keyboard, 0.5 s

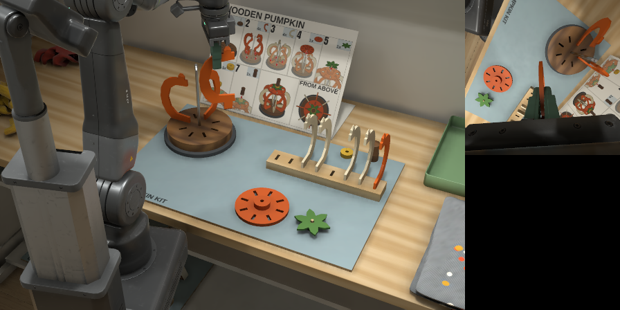R -55 838 1452, 0 100 -2, -20 2 98, 5. Camera 1137, -1 61 79, 100 2 0

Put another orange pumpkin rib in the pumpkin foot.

> a73 f70 w27 i1 q38 x5
